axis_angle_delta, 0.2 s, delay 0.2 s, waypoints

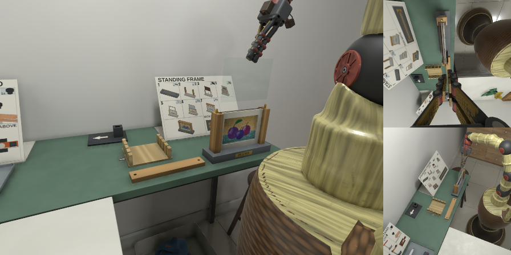R 400 -260 1157, 15 45 -88, -94 33 0, 2. Base. Camera 16 414 1163, 66 -67 -35, -71 -71 3

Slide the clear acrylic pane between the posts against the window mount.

position: -0.1 -0.2 -1.9; rotation: -0.81 0.56 0.17 0.4; gripper: 0.0
base: 0.1 0.0 0.0
